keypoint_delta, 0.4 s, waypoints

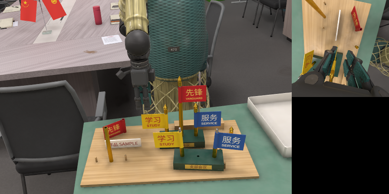R -55 573 1002, 0 100 0, 14 0 99, 30. Base. Camera 765, -4 48 88, 100 8 0

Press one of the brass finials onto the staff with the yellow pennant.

R498544580500500499497500500 B500500500
